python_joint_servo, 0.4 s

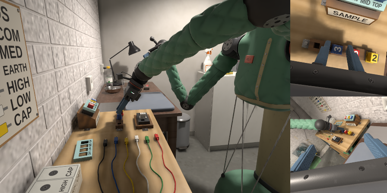R joints 19 29 34 132 -90 92 6, 583 -422 300, 64 73 -23, 63 -68 -38, 110. L joints 103 24 -116 102 -120 58 84, 863 -22 61, 56 -8 -82, -14 -99 0, 37. Torso joints 571. Base. Camera 947 764 320, -25 -94 -25, -97 26 -2
right.servo_j([0.330, 0.509, 0.595, 2.296, -1.563, 1.602, 0.108])
right.gripper.move(0.110)
left.servo_j([1.806, 0.415, -2.029, 1.773, -2.089, 1.009, 1.459])
left.gripper.move(0.037)
torso.move(0.571)
base.move(0.000, 0.000, 0.000)

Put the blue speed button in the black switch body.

left.servo_j([1.784, 0.413, -2.033, 1.768, -2.115, 1.004, 1.470])
